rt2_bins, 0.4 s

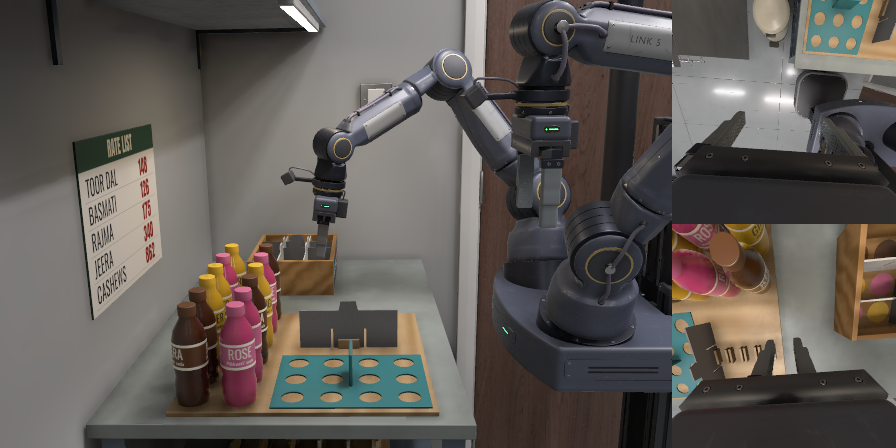R 538 -100 148, 14 0 -99, 1 -100 0, 26. L 218 382 335, 0 0 -100, 0 -100 0, 110. Base. Camera 437 1218 510, 5 -97 -23, -100 -5 -2

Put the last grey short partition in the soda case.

0 103 201 129 128 128 128 194 128 128 128 128 128 128 0 128 128 128
